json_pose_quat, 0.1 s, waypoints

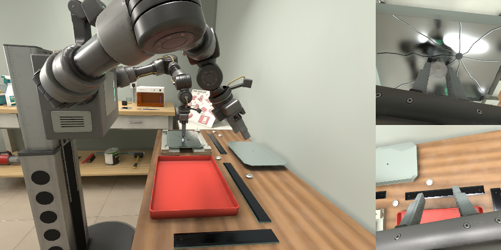R 579 -309 205, 57 0 -82, 0 -100 0, 54. L 481 140 60, 0 0 -100, -23 -97 0, 30. Base. Camera 293 -803 366, 21 94 -26, 98 -21 4
{"right": {"position": [0.579, -0.309, 0.205], "rotation": [0.002, -0.954, 0.001, -0.301], "gripper": 0.054}, "left": {"position": [0.481, 0.140, 0.060], "rotation": [0.002, 0.993, -0.115, 0.000], "gripper": 0.030}, "base": [0.000, 0.000, 0.000]}

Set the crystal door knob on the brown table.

{"right": {"rotation": [0.001, -0.954, -0.004, -0.301]}, "left": {"position": [0.481, 0.141, 0.062], "rotation": [0.001, 0.968, 0.251, 0.000], "gripper": 0.021}, "base": [-0.001, 0.000, 0.001]}
